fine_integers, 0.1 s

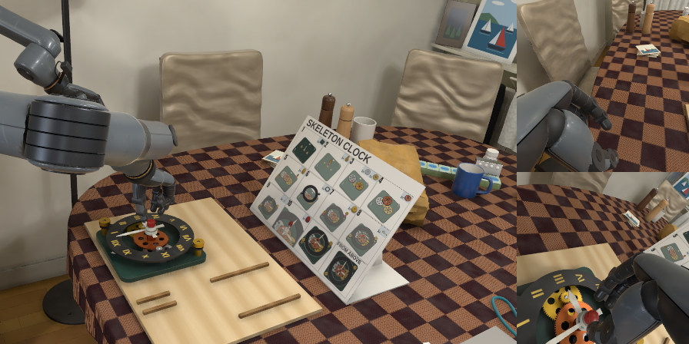R 470 -186 112, 0 0 -100, 91 42 0, 28, tips 17 25 123, 26 69 125, 6 69 125, -13 40 67. L 496 167 175, 18 -51 -84, -87 -48 10, 13, tips 16 -26 123, 25 -67 125, 6 -43 74, -13 -40 67. Base. Camera -12 -1092 736, 59 68 -44, 79 -61 11
46983,-18565,11227,16882,26477,-13,2765,1676,2473,12331,2551,6890,12486,560,6886,12481,-1308,4014,6724,49595,16725,17530,23546,-13423,6033,1293,1630,-2565,12344,2531,-6688,12503,560,-4328,7440,-1311,-4029,6668,0,0,0

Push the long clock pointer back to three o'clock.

46949,-18578,10409,16892,26477,-13,2735,1631,2504,12357,2534,6885,12487,560,6906,12488,-1310,4009,6729,49605,16726,17520,23545,-13421,6031,1354,1637,-2551,12347,2475,-6697,12500,560,-4329,7450,-1313,-4029,6678,0,0,-2
